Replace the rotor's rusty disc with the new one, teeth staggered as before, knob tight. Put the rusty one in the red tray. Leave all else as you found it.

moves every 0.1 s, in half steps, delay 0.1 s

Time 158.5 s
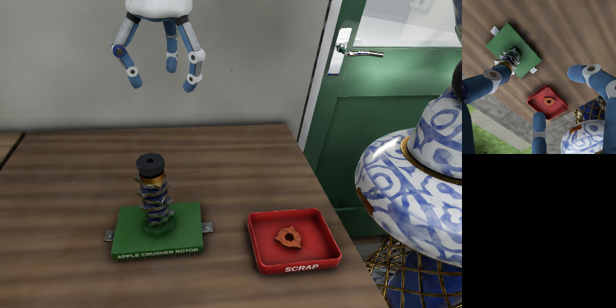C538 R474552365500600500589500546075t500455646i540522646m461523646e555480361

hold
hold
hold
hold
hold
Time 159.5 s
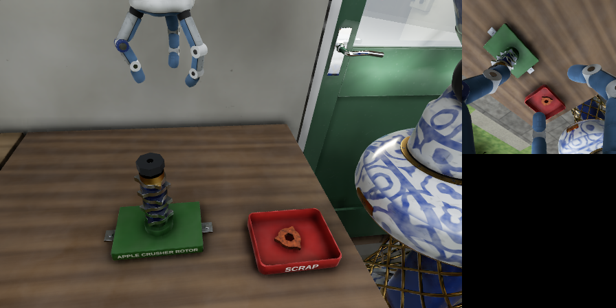C538 R474552366500600500589500546075t500455646i540522646m461523646e555480362

done
